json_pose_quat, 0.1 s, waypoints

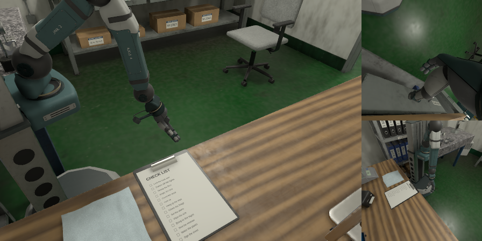R 376 -349 117, 7 -82 -57, 50 52 -69, 70, tips 15 5 124, 21 89 126, 4 89 126. Camera -123 -858 826, 55 53 -65, 71 -71 2
{"arm": {"position": [0.376, -0.349, 0.117], "rotation": [0.154, 0.215, 0.858, -0.440], "gripper": 0.070, "thumb": [0.015, 0.005, 0.124], "index": [0.021, 0.089, 0.126], "middle": [0.004, 0.089, 0.126]}}

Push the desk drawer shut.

{"done": true}
